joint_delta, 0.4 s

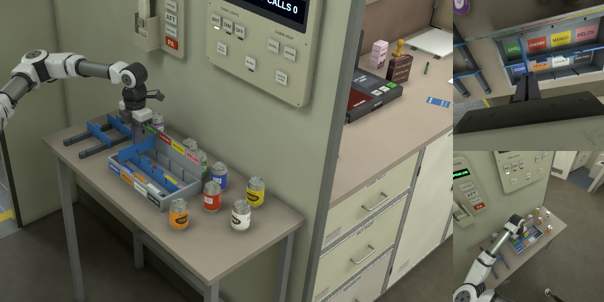R joints -47 96 79 110 81 98 106, 696 -69 132, 0 0 -100, 17 -99 0, 3. Torso joints 628. Base. Camera 5 -1488 1152, 49 67 -56, 82 -57 4

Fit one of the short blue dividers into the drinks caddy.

R502490513496515490519497 B500500500
